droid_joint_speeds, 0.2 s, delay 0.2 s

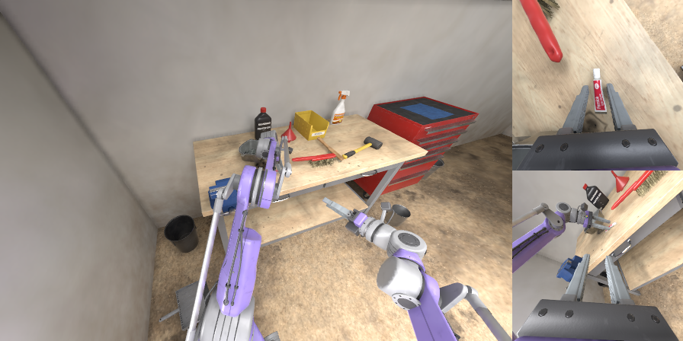R joints -35 26 111 70 65 149, 367 362 159, -19 94 -28, 56 -13 -82, 30. L joints 61 38 103 26 74 84, 361 726 29, 37 3 -93, -48 -85 -22, 34. Torso joints 282. Camera -14 80 667, 25 71 -66, 94 -33 0

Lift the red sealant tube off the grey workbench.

[0.00, 0.01, 0.00, 0.00, 0.00, 0.00, 0.63, -0.01, 0.02, 0.00, 0.00, 0.00, 0.01, 0.65, 0.000]
